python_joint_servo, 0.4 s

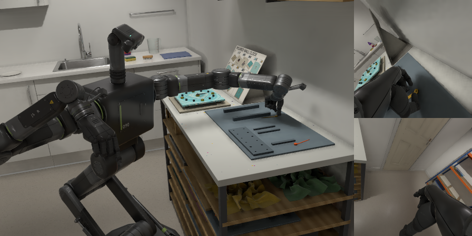R joints 129 91 -82 135 93 -92 44, 340 -338 186, 0 1 -100, 100 0 0, 65, tips 15 -9 124, 15 99 126, 7 44 74, -10 40 66, -21 39 60. L joints 94 61 -87 58 54 -114 121, 460 633 22, -5 5 -100, 66 -75 -7, 10, tips 18 -29 107, 18 -64 107, 6 -44 74, -10 -40 66, -21 -39 60. Torso joints 207. Base. Camera 1093 -900 645, -60 72 -36, 78 62 -7
right.servo_j([2.258, 1.581, -1.427, 2.353, 1.617, -1.609, 0.776])
right.gripper.move(0.065)
right.move_thumb(0.015, -0.009, 0.124)
right.move_index(0.015, 0.099, 0.126)
right.move_middle(0.007, 0.044, 0.074)
right.move_ring(-0.010, 0.040, 0.066)
right.move_little(-0.021, 0.039, 0.060)
left.servo_j([1.643, 1.058, -1.511, 1.009, 0.943, -1.985, 2.112])
left.gripper.move(0.010)
left.move_thumb(0.018, -0.029, 0.107)
left.move_index(0.018, -0.064, 0.107)
left.move_middle(0.006, -0.044, 0.074)
left.move_ring(-0.010, -0.040, 0.066)
left.move_little(-0.021, -0.039, 0.060)
torso.move(0.207)
base.move(0.000, 0.000, 0.000)

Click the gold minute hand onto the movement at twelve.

right.move_index(0.015, 0.103, 0.125)
right.move_ring(-0.010, 0.040, 0.065)
left.servo_j([1.642, 1.063, -1.510, 1.017, 0.944, -1.987, 2.114])
left.move_index(0.018, -0.064, 0.108)
